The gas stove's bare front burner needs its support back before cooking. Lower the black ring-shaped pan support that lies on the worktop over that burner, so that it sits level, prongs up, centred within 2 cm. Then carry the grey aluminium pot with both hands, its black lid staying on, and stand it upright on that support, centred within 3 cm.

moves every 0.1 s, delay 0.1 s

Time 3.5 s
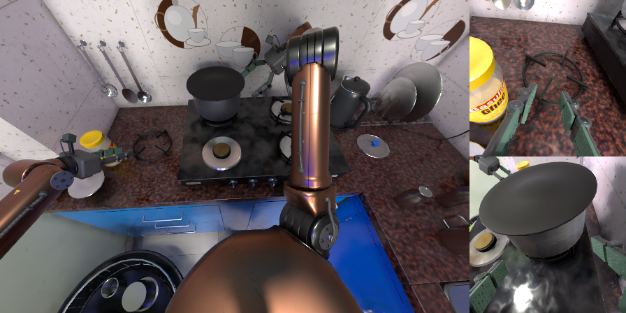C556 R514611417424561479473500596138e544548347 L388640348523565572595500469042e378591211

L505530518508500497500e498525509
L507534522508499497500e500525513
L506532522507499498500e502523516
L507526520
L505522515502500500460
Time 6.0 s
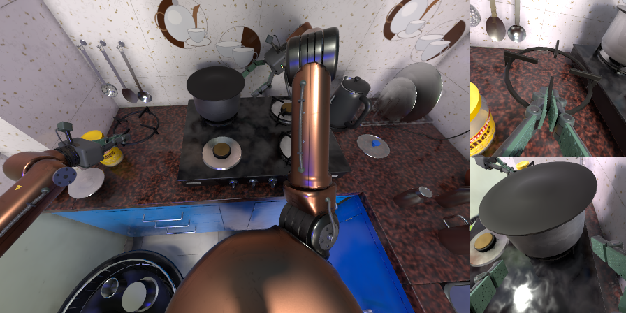C556 R515611417424561479473500596138e544548347 L396625355525552582595500470005e379590212

L560492475502502499500e504472483
L563498475502502499500
L564499474
L565500475502502498500
L564500476
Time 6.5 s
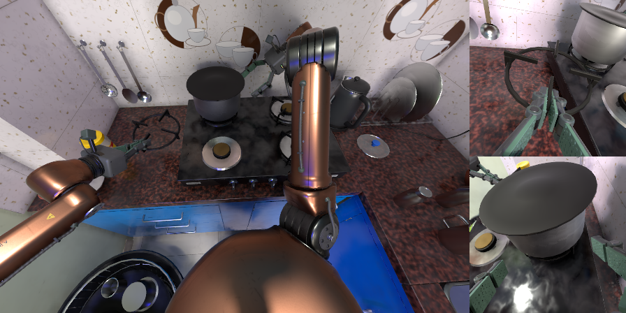C556 R514611417424561479473500596138e544548347 L422622345527551582595501469005e380578205

L564499479502503499500
L564498481502503499500
L565499484e501517521
L566500485501502499500
L566500488
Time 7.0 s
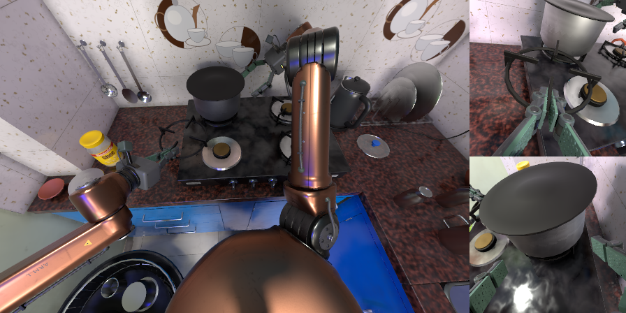C556 R514611417424561479473500596138e544548347 L450622337529549582594500467005e378588208

L565500491501502499500
L561501494501502499500
L555501496501503499500
L543500497
L530499498e513502523
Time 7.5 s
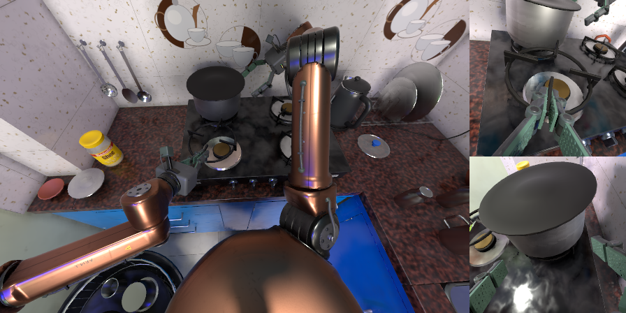C556 R515611417424561479473500596138e544548346 L476622334531549582594500465005e383592225

L517499499e507499512
L507499499
hold
hold
hold
